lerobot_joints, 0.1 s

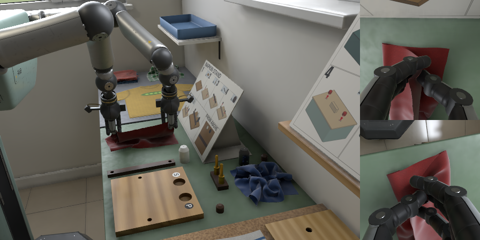R joints 105 -5 -124 108 -40 2 107, 367 115 69, -4 23 -97, -6 97 23, 0, tips 0 0 143, 23 -4 144, 0 12 151, -23 -5 144. L joints 100 2 -131 69 -68 20 -110, 596 118 71, -3 22 -97, 7 -97 -22, 0, tips 0 4 144, 23 5 144, 0 -11 150, -23 -29 147. Torso joints 731. Base. Camera 561 -1077 662, 6 90 -43, 99 -9 -6
{"right_j1.pos": 105.3, "right_j2.pos": -4.7, "right_j3.pos": -123.5, "right_j4.pos": 108.0, "right_j5.pos": -39.6, "right_j6.pos": 2.3, "right_j7.pos": 106.8, "right_grip.pos": 0, "right_thumb_x.pos": 0.0, "right_thumb_y.pos": -0.2, "right_thumb_z.pos": 142.6, "right_index_x.pos": 23.0, "right_index_y.pos": -3.7, "right_index_z.pos": 144.2, "right_middle_x.pos": 0.0, "right_middle_y.pos": 11.5, "right_middle_z.pos": 150.6, "right_ring_x.pos": -23.0, "right_ring_y.pos": -4.7, "right_ring_z.pos": 144.1, "left_j1.pos": 100.2, "left_j2.pos": 2.2, "left_j3.pos": -130.5, "left_j4.pos": 69.4, "left_j5.pos": -68.2, "left_j6.pos": 19.7, "left_j7.pos": -110.0, "left_grip.pos": 0, "left_thumb_x.pos": 0.0, "left_thumb_y.pos": 3.9, "left_thumb_z.pos": 144.4, "left_index_x.pos": 23.0, "left_index_y.pos": 4.6, "left_index_z.pos": 144.0, "left_middle_x.pos": 0.0, "left_middle_y.pos": -11.2, "left_middle_z.pos": 150.2, "left_ring_x.pos": -23.0, "left_ring_y.pos": -28.7, "left_ring_z.pos": 146.5, "t1.pos": 731.0, "forward.pos": 0.0, "left.pos": 0.0, "turn_left.pos": 0.0}

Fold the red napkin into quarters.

{"right_j1.pos": 102.4, "right_j2.pos": -3.6, "right_j3.pos": -126.5, "right_j4.pos": 107.9, "right_j5.pos": -37.9, "right_j6.pos": -0.8, "right_j7.pos": 105.2, "right_grip.pos": 0, "right_thumb_x.pos": 0.0, "right_thumb_y.pos": 5.6, "right_thumb_z.pos": 139.4, "right_index_x.pos": 23.0, "right_index_y.pos": -3.2, "right_index_z.pos": 144.9, "right_middle_x.pos": 0.0, "right_middle_y.pos": -5.3, "right_middle_z.pos": 143.6, "right_ring_x.pos": -23.0, "right_ring_y.pos": -4.7, "right_ring_z.pos": 144.1, "left_j1.pos": 95.9, "left_j2.pos": -0.9, "left_j3.pos": -130.8, "left_j4.pos": 63.8, "left_j5.pos": -67.6, "left_j6.pos": 19.1, "left_j7.pos": -112.0, "left_grip.pos": 0, "left_thumb_x.pos": 0.0, "left_thumb_y.pos": -6.0, "left_thumb_z.pos": 139.6, "left_index_x.pos": 23.0, "left_index_y.pos": 4.8, "left_index_z.pos": 143.9, "left_middle_x.pos": 0.0, "left_middle_y.pos": 4.0, "left_middle_z.pos": 144.2, "left_ring_x.pos": -23.0, "left_ring_y.pos": -29.1, "left_ring_z.pos": 146.6, "t1.pos": 733.4, "forward.pos": 0.0, "left.pos": 0.0, "turn_left.pos": 0.0}
